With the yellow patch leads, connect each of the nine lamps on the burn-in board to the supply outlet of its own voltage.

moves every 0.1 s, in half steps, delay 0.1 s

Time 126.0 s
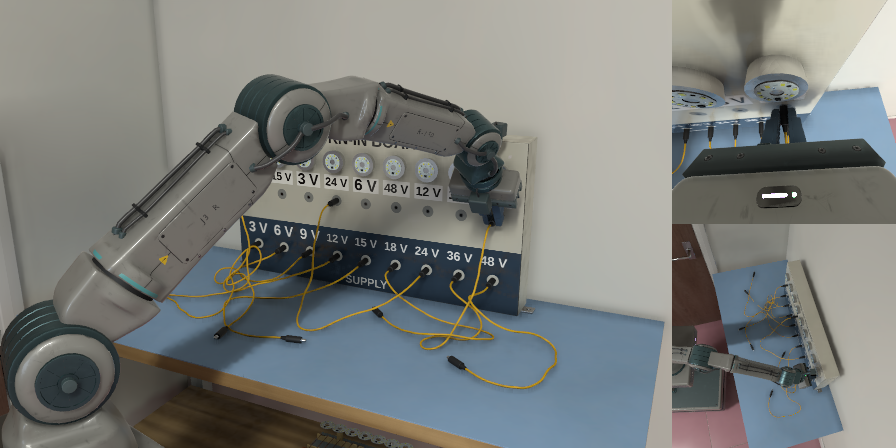C518 R571595540531575559588500453011e483536454

hold
R498500499500500500515
hold
hold
hold
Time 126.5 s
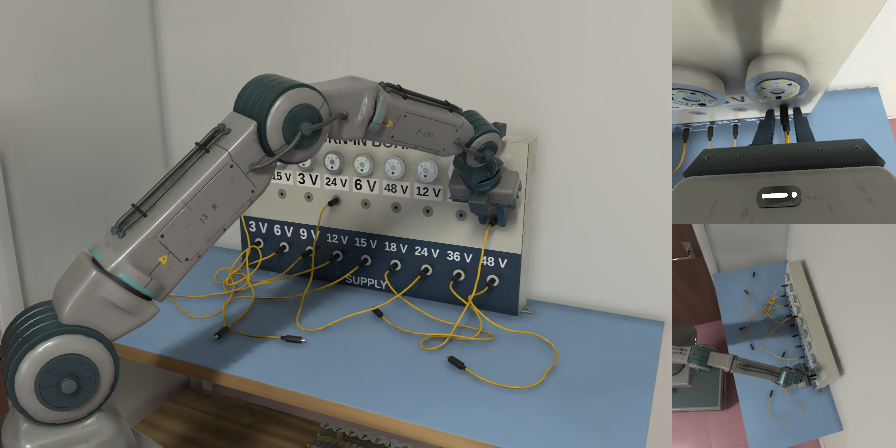C518 R571595540531575559588500453026e483536454

R499496497
R491478482
R477462466500498500500
R447470455500486500500
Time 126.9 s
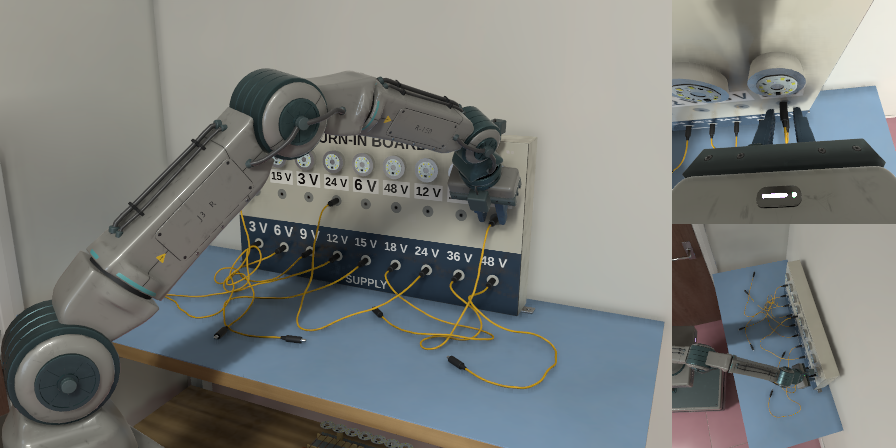C518 R570593537531575559588500453026e482534453

R422496451499474502500
R409520458499468502500
R404534469499464502500
R408540482499462502500
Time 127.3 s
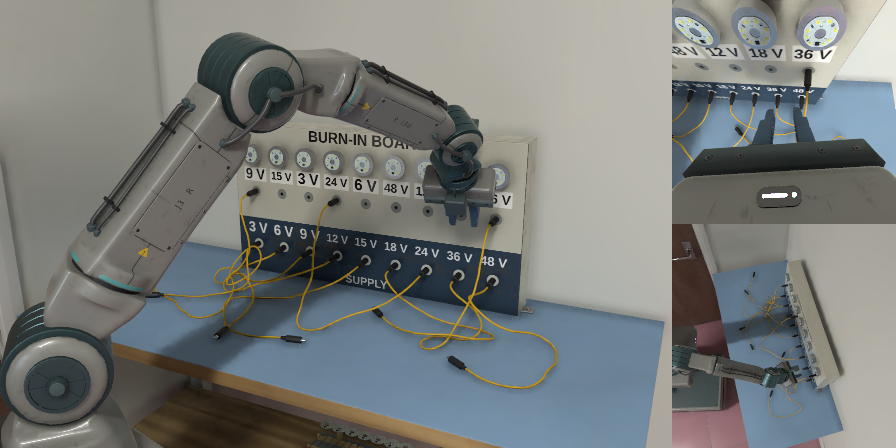C518 R552593528519575563596500471026e476524441

R415542495499462502500
R424544513497462501500
R431546530498462499500
R439548545500462500500
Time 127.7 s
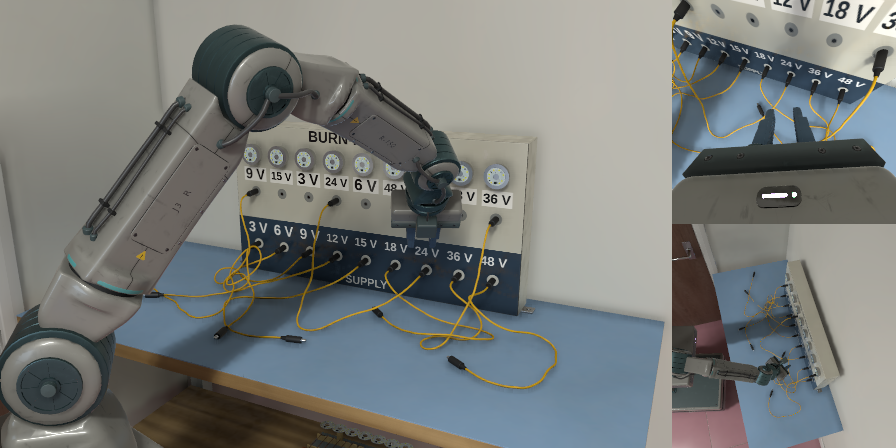C518 R535603528501576565600500499026e476522434

R444554552499464502500
R448568554499466502500
R450576546500468500500
R463572528500478500500
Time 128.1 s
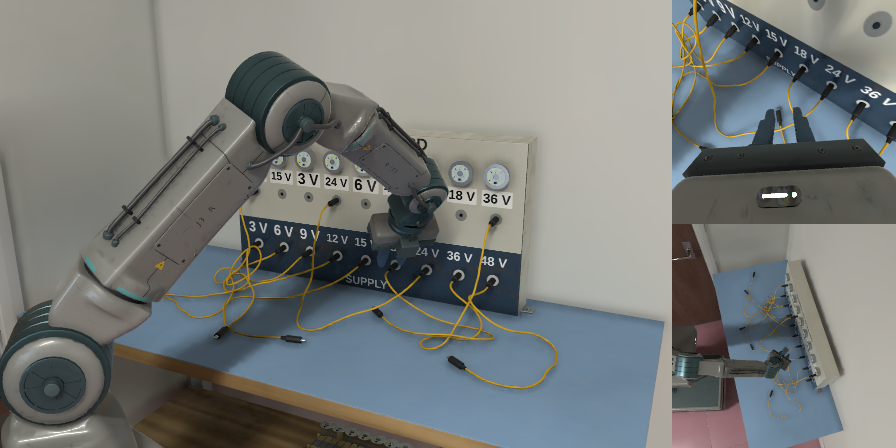C518 R522616539483576562597500526026e484530440

R477558515500488500500
R488538505
R497520501
R501508498
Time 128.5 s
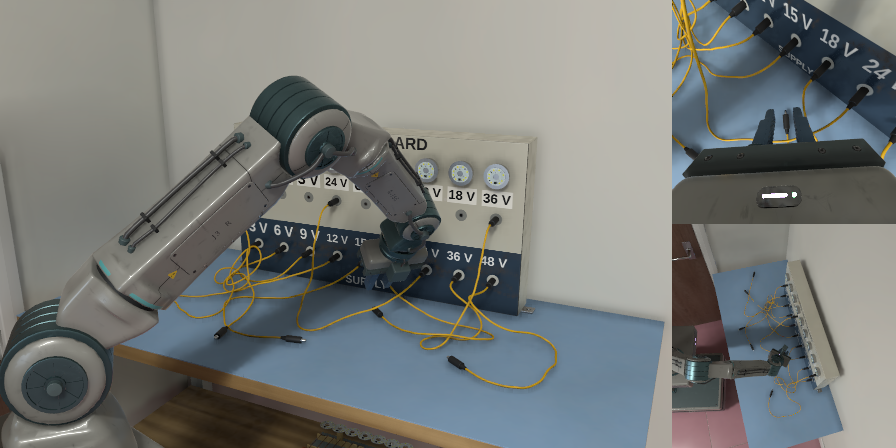C518 R518627542478577561594500534026e489537444

hold
hold
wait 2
R500516500500498500493
R500534500
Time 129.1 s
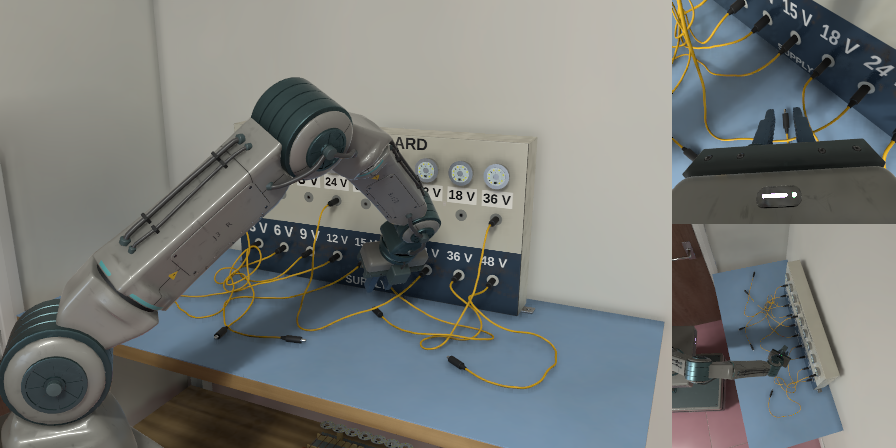C518 R518628542478577561594500534026e490538444

R502546501500498500500
R500548500
R500540500
R500528500
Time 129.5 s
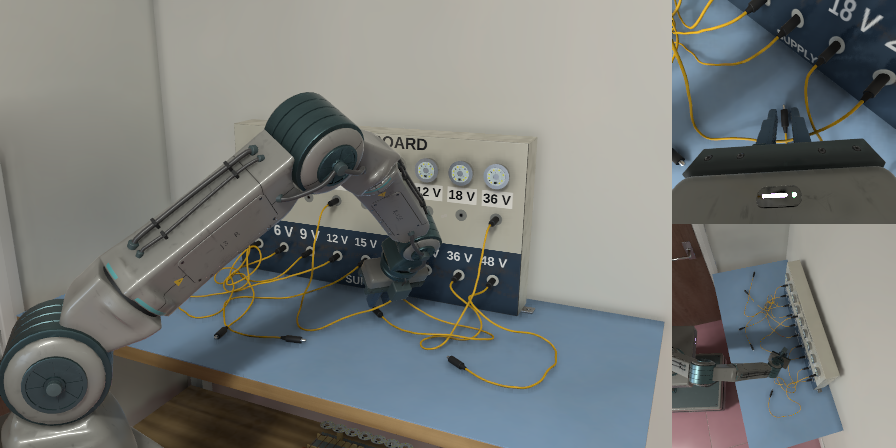C518 R518637542477577560594500535019e494543445

hold
R498504499
R499500497500500500481
hold
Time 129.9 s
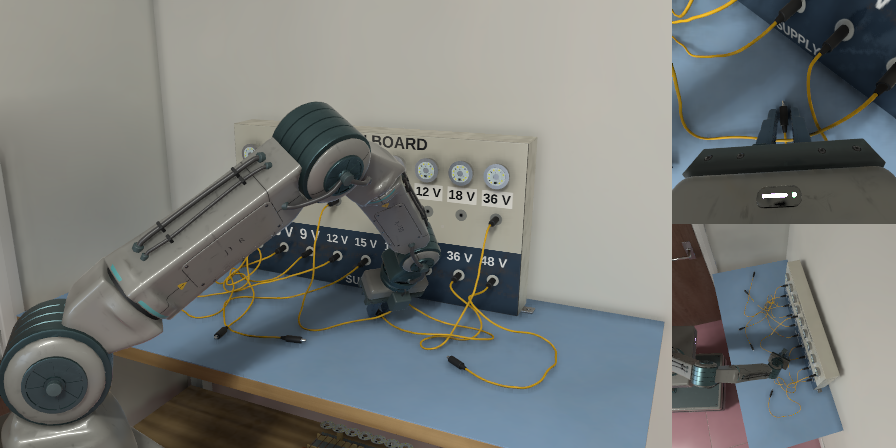C518 R518641542477577560594500535019e495545445

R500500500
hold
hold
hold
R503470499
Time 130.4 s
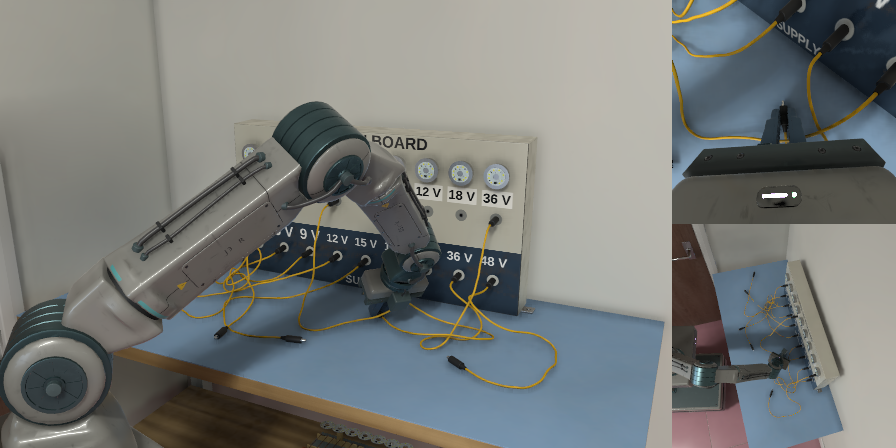C518 R518641542477577560594500535011e495545445

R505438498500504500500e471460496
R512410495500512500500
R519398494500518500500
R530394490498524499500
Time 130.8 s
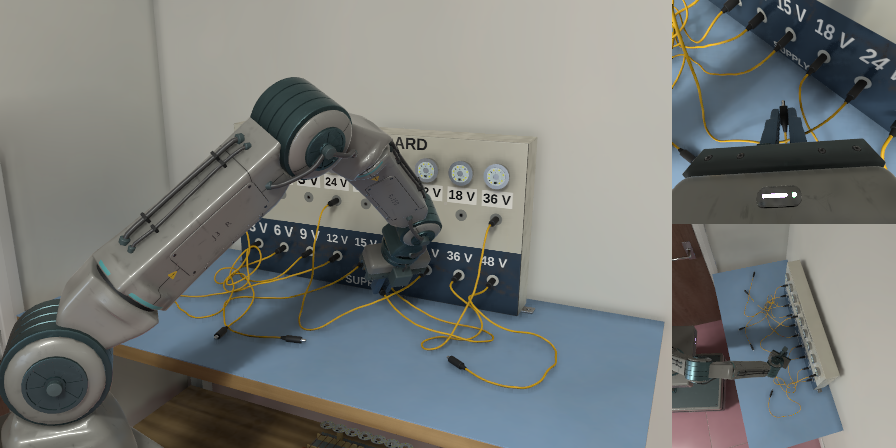C518 R520626542481577562596500529012e490538444

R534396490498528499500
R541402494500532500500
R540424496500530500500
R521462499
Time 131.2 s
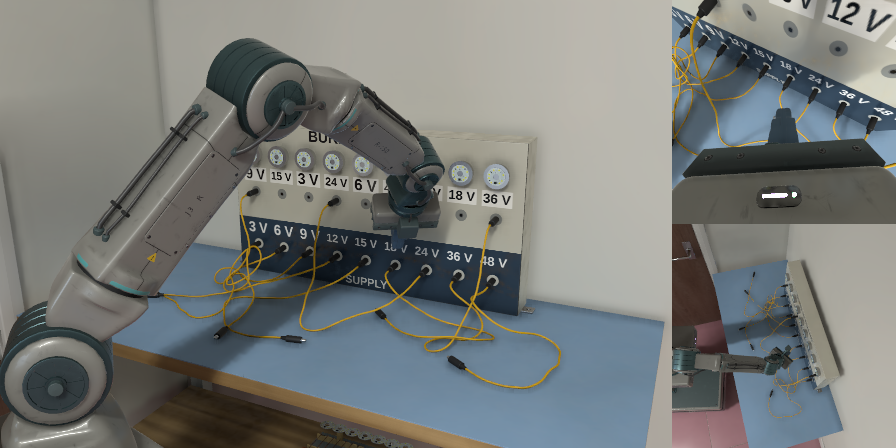C518 R528604540495577564600500508000e478526442

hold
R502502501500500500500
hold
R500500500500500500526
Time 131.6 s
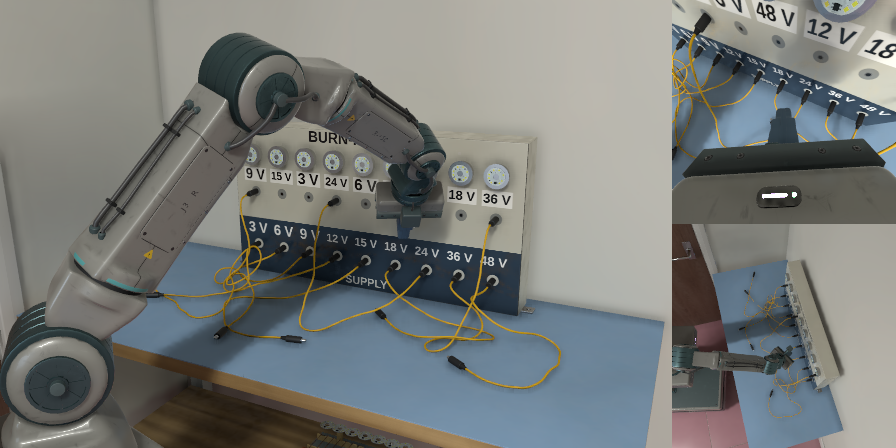C518 R530601540498577564600500504000e476524442

R490508497500494500500
R477522493502486501500
R468540493504480500500
R462552496504474500500
